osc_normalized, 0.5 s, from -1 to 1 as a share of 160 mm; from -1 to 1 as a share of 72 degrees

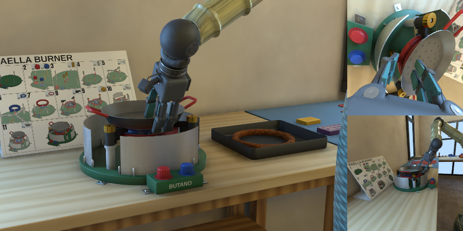R 659 131 124, 49 -8 -87, 85 -14 50, 43. Base. Camera -290 748 406, 80 -55 -24, -57 -82 0

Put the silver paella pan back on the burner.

[-0.047, 0.010, 0.074, 0.000, 0.000, 0.000, 0.19, 0.000, 0.000, 0.000]
